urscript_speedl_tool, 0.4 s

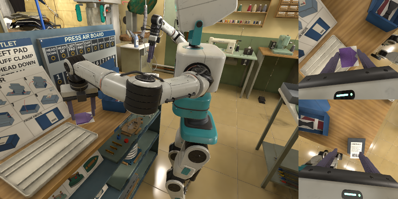R 15 304 1148, -14 99 3, 18 0 98, 90. L -286 416 585, -16 96 22, 88 4 47, 74. Base. Camera 525, 1 49 87, 100 -3 0

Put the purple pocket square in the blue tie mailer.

speedl(in_tool([0.000, 0.000, 0.000, 0.00, 0.00, 0.00]), a=5) # right
rq_move(76) # right
speedl(in_tool([0.126, 0.221, 0.002, -0.06, 0.02, 0.42]), a=5) # left
rq_move(116) # left
set_base([0.000, 0.000, 0.000])
